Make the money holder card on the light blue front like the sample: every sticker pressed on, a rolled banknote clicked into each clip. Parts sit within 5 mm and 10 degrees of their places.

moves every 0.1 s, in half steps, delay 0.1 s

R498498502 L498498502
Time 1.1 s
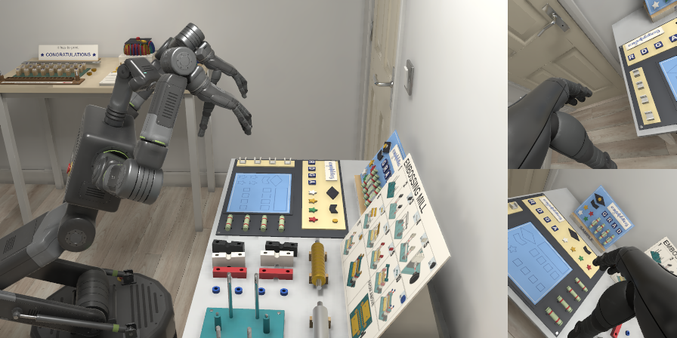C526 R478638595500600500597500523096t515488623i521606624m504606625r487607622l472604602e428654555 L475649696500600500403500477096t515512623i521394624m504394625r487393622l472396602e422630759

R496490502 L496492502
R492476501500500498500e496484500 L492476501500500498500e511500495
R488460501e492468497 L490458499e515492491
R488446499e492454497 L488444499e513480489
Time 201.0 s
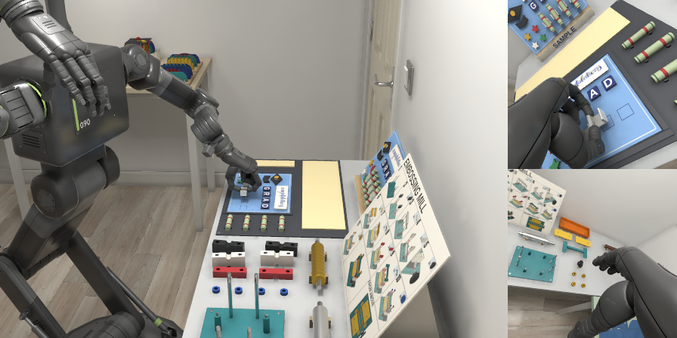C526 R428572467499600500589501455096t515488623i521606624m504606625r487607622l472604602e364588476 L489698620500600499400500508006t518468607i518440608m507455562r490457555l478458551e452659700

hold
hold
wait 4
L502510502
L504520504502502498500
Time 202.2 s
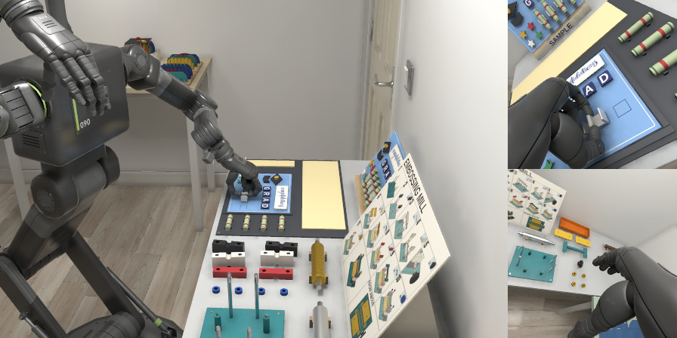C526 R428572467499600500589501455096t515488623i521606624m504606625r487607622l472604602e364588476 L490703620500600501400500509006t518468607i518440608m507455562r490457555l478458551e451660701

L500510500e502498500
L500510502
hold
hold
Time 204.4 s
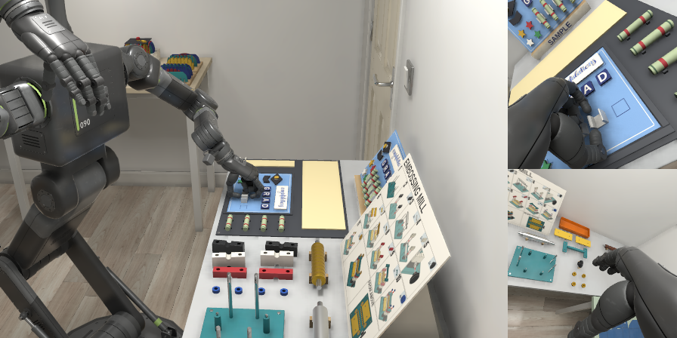C526 R428572467499600500589501455096t515488623i521606624m504606625r487607622l472604602e364588476 L490703620500600501400500509015t517474606i517432608m507456574r490460566l479461559e452660701

L500474502
L499474506500504500500
L499472510500512500500
L496470518500524500500
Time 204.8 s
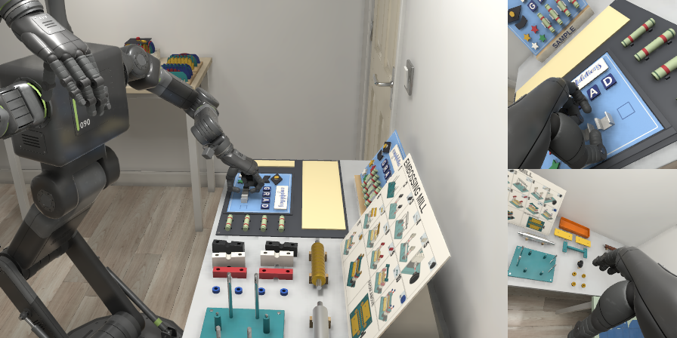C526 R428572467499600500589501455096t515488623i521606624m504606625r487607622l472604602e364588476 L490699621501600501400500510015t517474606i517432608m507456574r490460566l478461559e453658701

L495470530500534500500
L492478541500540502500
L491490549500544502500
L492496557500544500500
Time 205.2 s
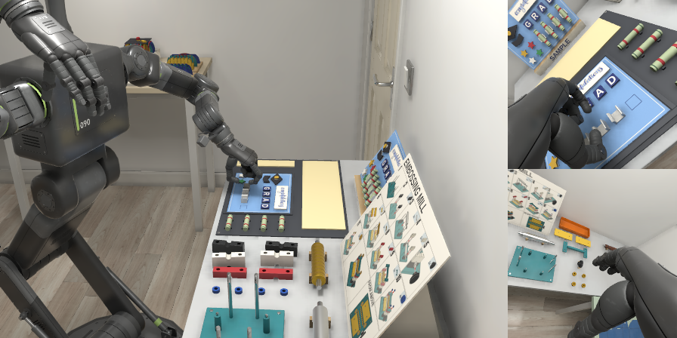C526 R428572467499600500589501455096t515488623i521606624m504606625r487607622l472604602e364588476 L489694626500600501405500530015t517474606i517432608m507456574r490460566l478461559e452646712

L491500563498544500500
L491498569498542500500
L490498573498542502500
L494498576500542502500
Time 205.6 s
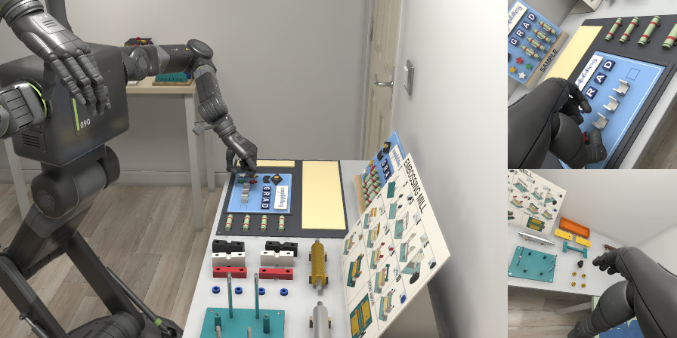C526 R427572468500600500589501455096t515488623i521606624m504606625r487607622l472604602e364588476 L487693640501600500420500560015t517474606i517432608m507456574r490460566l478461559e447611726

L496498580500544502500
L500498580500544500500
L502498581498542500500
L506498579498542500500
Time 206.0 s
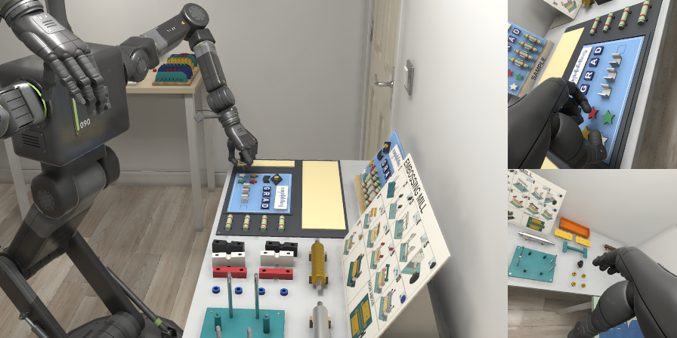C526 R427572468500600500589500455096t515488623i521606624m504606625r487607622l472604602e364588476 L486693656501600501441500581015t517474606i517432608m507456574r490460566l478461559e447587723

L509498573498542502500
L509498567500544502500
L508500563500544502500
L508504559500544500500
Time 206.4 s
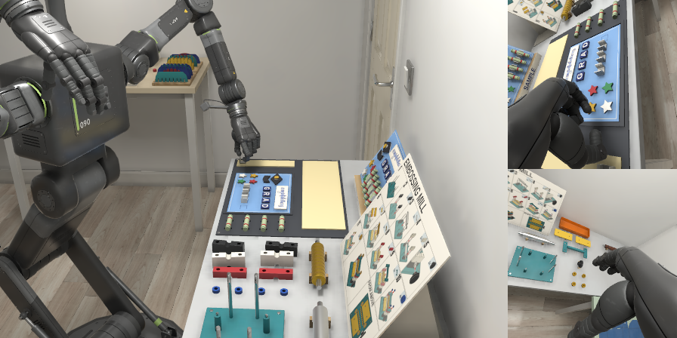C526 R427572468500600500589500455096t515488623i521606624m504606625r487607622l472604602e364588476 L487693669501600500463500593015t517474606i517432608m507456574r490460566l478461559e452578715

L507508551500542500500
L508512541500542500500
L507516533500540502500
L504514522500530502500
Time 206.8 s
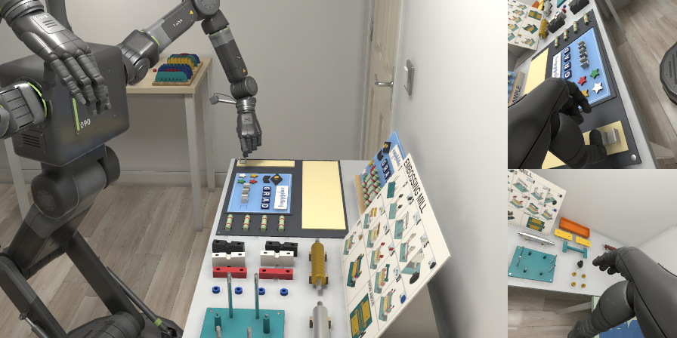C526 R428572468500600500589500455096t515488623i521606624m504606625r487607622l472604602e364588476 L489695680501600500495500600015t517474606i517432608m507456574r490460566l478461559e458579711

L503510514500520500500
L501504506
hold
L498500500500500500500
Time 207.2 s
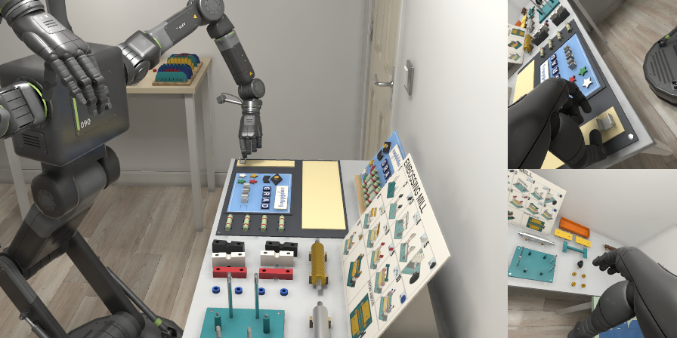C526 R428572468499600500589501455096t515488623i521606624m504606625r487607622l472604602e364588476 L489697683500600500507500600015t517474606i517432608m507456574r490460566l478461559e460581711

hold
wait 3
L500498498
L500496496
hold
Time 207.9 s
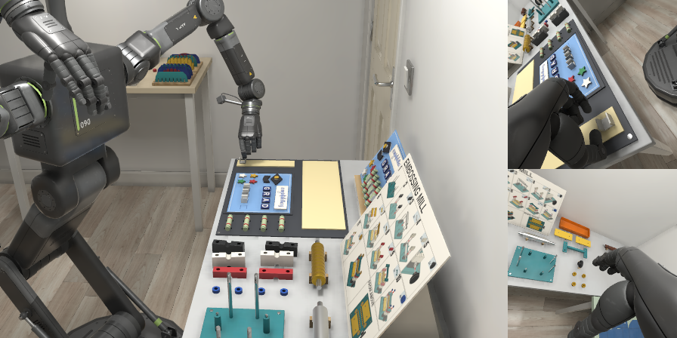C526 R428572468499600500589501455096t515488623i521606624m504606625r487607622l472604602e364588476 L489697683500600500507500600015t517474606i517432608m507456574r490460566l478461559e460581711

L500498498
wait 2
L500508500
L500516500
L500522500
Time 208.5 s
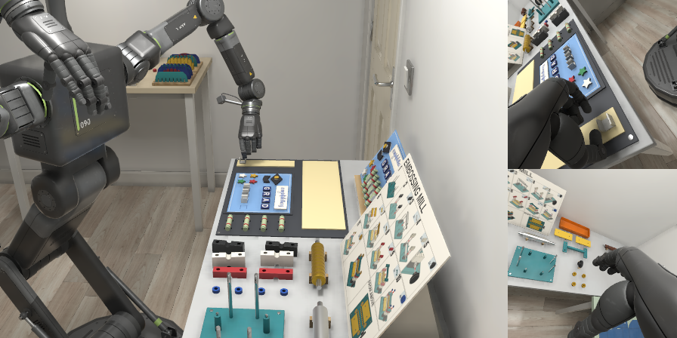C526 R428572468499600500589501455096t515488623i521606624m504606625r487607622l472604602e364588476 L489698682500600500507500600015t517474606i517432608m507456574r490460566l478461559e460582711

L500520500
L500518500
L498514500502500500500
L500510500
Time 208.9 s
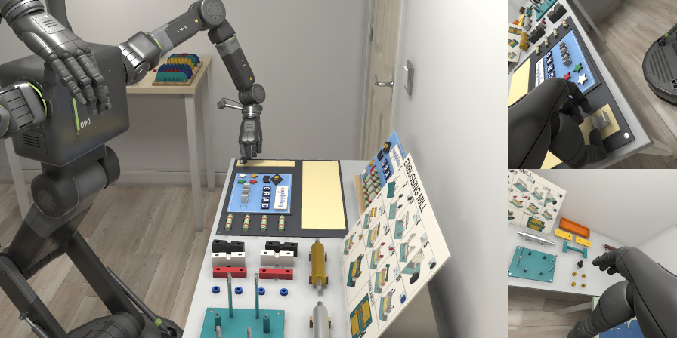C526 R428572468499600500589501455096t515488623i521606624m504606625r487607622l472604602e364588476 L489702682500600500507500600015t517474606i517432608m507456574r490460566l478461559e461586712

L500506500
hold
hold
hold
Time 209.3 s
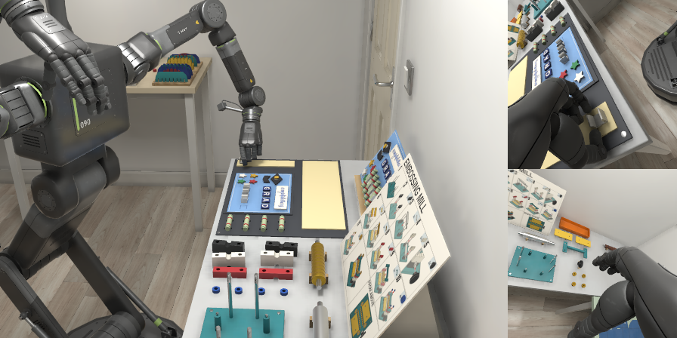C526 R428572468499600500589501455096t515488623i521606624m504606625r487607622l472604602e364588476 L490704683500600500507500600015t517474606i517432608m507456574r490460566l478461559e461587712

Lt501495500i501505500
hold
Lt500496500i500505500
Lt500498500i501505500
Li501505500
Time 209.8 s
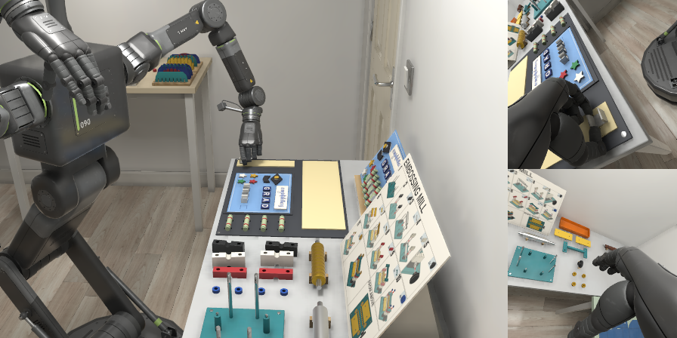C526 R428572468499600500589501455096t515488623i521606624m504606625r487607622l472604602e364588476 L489704683500600500507500600008t518470606i518437608m507456574r490460566l478461559e461587712

Lt500504500i501506500
Lt500501500i500502499
Lt500497498i500503497m500500498r500500499l501500499
Lt501493497i501504496m500500497r500500497l501500497
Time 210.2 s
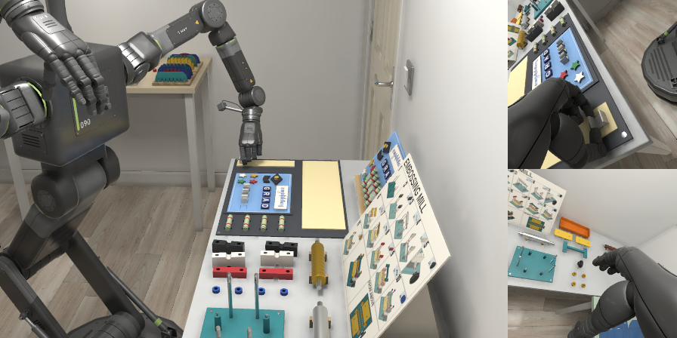C526 R428572468499600500589501455096t515488623i521606624m504606625r487607622l472604602e364588476 L490704682500600500507500600008t518472607i518441608m507456574r490460566l478461559e461587712

Li501505497m500500497
Lt500494498i501508497m500500497r500500497
Lm500500497r500500497l501500498
Lm500500497l501499498
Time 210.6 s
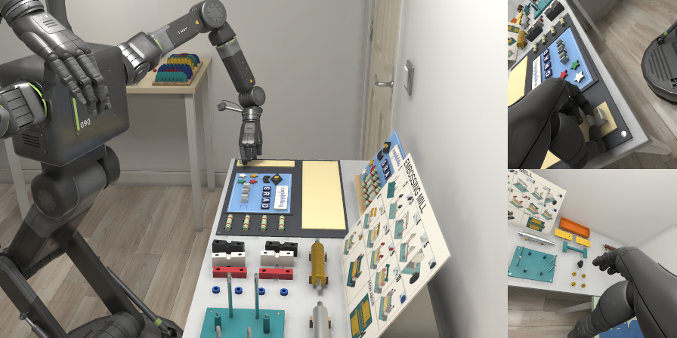C526 R428572468499600500589501455096t515488623i521606624m504606625r487607622l472604602e364588476 L490704683500600500507500600005t518468606i518440608m507456570r490460562l479461556e461587712

Lm500500497r500500497l500500498
Lm500500497r500499497l500500498
hold
Lm500500497r500499498l500499498
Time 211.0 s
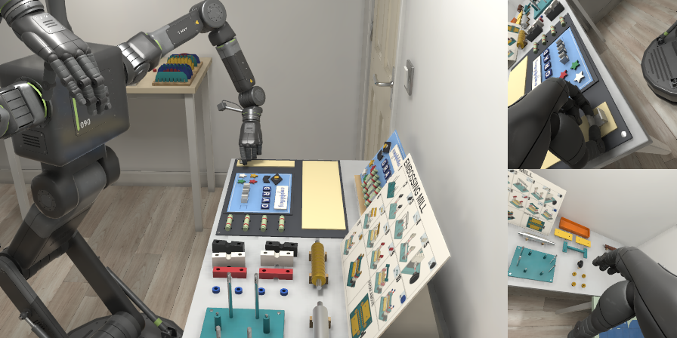C526 R428572468499600500589501455096t515488623i521606624m504606625r487607622l472604602e364588476 L489704683500600500507500600005t518468606i518440608m507456566r490459559l479460553e461587712

L500494498
L500486498
L500476500m500499498r500499498l500499499
L500470500500496500500
